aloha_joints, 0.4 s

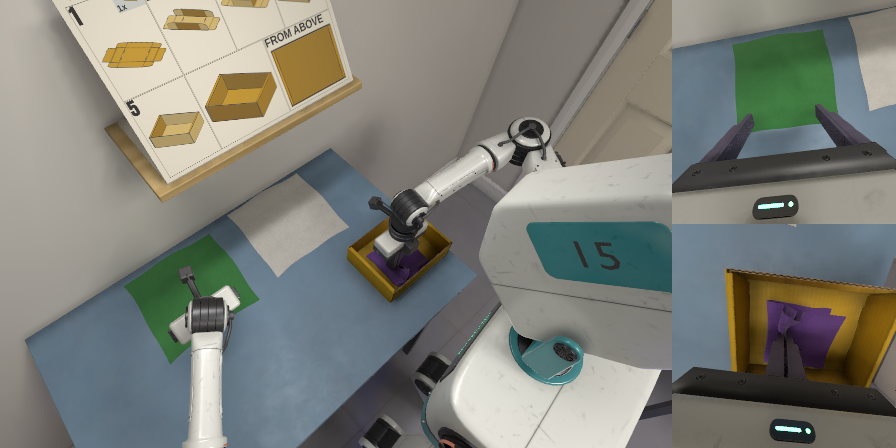R joints 96 39 -103 115 -90 81 84, 394 -143 24, 0 -1 -100, -14 -99 1, 2. L joints 75 51 -72 93 -115 74 35, 616 282 76, 47 -5 -88, -11 -99 0, 115. Torso joints 291. Base. Camera 183 332 969, 36 -41 -84, -73 -69 2
[1.314, 0.894, -1.249, 1.625, -2.001, 1.288, 0.609, 0.90, 1.669, 0.677, -1.796, 2.008, -1.569, 1.405, 1.461, 0.02, 0.291, 0.000, 0.000, 0.000]

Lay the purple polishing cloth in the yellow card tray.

[1.315, 0.894, -1.249, 1.625, -2.001, 1.288, 0.609, 0.90, 1.664, 0.677, -1.800, 2.008, -1.576, 1.401, 1.462, 0.00, 0.291, 0.000, 0.000, 0.000]
